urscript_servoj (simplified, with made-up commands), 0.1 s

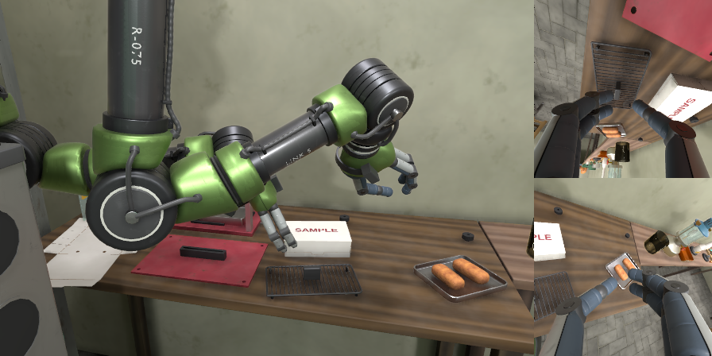R joints 61 -16 132 34 -105 23, 347 -493 236, 60 -48 -64, -10 -84 53, 15, tips 0 -16 146, 12 15 146, -12 15 147. L joints -68 15 79 -41 -71 -79, 356 -290 107, 14 -40 -91, 95 30 1, 26, tips 0 22 146, 12 -21 147, -12 -21 147. Torso joints 695. Base. Camera -353 -436 488, 92 24 -33, 24 -97 -2
right: servoj([1.0622, -0.2853, 2.2977, 0.5973, -1.8384, 0.4042])
right: rq_move(225)
right: set_thumb([0.000, -0.016, 0.146])
right: set_index([0.012, 0.015, 0.146])
right: set_middle([-0.012, 0.015, 0.147])
left: servoj([-1.1899, 0.2575, 1.3802, -0.7202, -1.2424, -1.3829])
left: rq_move(203)
left: set_thumb([0.000, 0.022, 0.146])
left: set_index([0.012, -0.021, 0.147])
left: set_middle([-0.012, -0.021, 0.147])
set_torso([0.695])
set_base([0.000, 0.000, 0.0000])

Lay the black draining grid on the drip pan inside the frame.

right: servoj([1.1505, -0.3173, 2.3019, 0.6268, -1.8586, 0.5566])
right: set_thumb([0.000, -0.017, 0.146])
right: set_index([0.012, 0.015, 0.147])
left: servoj([-1.2063, 0.3398, 1.1962, -0.7374, -1.1512, -1.3204])
set_base([0.000, 0.000, 0.0003])
